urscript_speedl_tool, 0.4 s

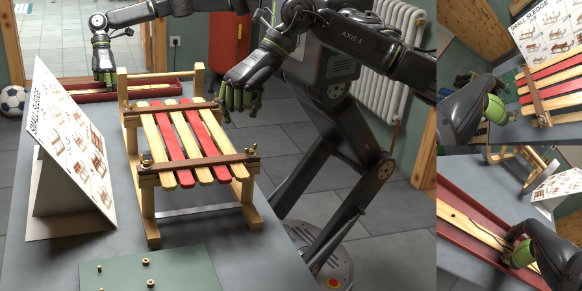R -345 676 1566, 0 100 1, 30 1 -96, 24, tips 15 24 124, 24 63 126, 6 64 125, -10 43 56, -22 42 51. L 61 430 889, 0 100 0, 87 0 49, 27, tips 15 -18 124, 15 -76 125, 6 -43 75, -10 -40 66, -21 -39 60. Base. Camera 703, 2 49 87, 100 -4 0

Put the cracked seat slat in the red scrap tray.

speedl(in_tool([0.001, 0.000, 0.019, 0.00, 0.00, 0.00]), a=5) # right
rq_move(230) # right
set_thumb([0.000, 0.000, 0.000]) # right
set_index([0.000, 0.000, 0.000]) # right
set_middle([0.000, 0.000, 0.000]) # right
set_ring([0.000, 0.000, 0.000]) # right
set_little([0.000, 0.000, 0.000]) # right
speedl(in_tool([0.000, 0.000, 0.000, 0.00, 0.00, 0.00]), a=5) # left
rq_move(184) # left
set_thumb([0.000, 0.000, 0.000]) # left
set_index([0.000, 0.000, 0.000]) # left
set_middle([0.000, 0.000, 0.000]) # left
set_ring([0.000, 0.000, 0.000]) # left
set_little([0.000, 0.000, 0.000]) # left
set_base([0.000, 0.000, 0.000])
